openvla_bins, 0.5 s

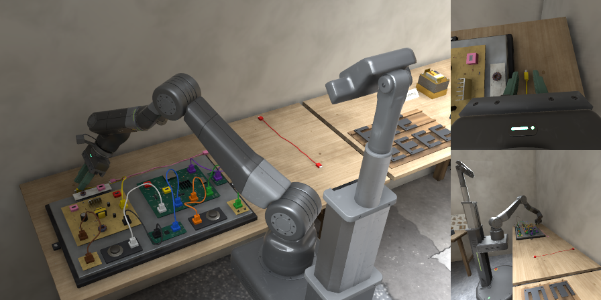R -479 109 1767, -58 78 22, -46 -54 70, 30. Base. Camera 1206, 2 -79 -61

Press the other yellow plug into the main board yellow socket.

128 139 137 125 125 134 69 128 128 128
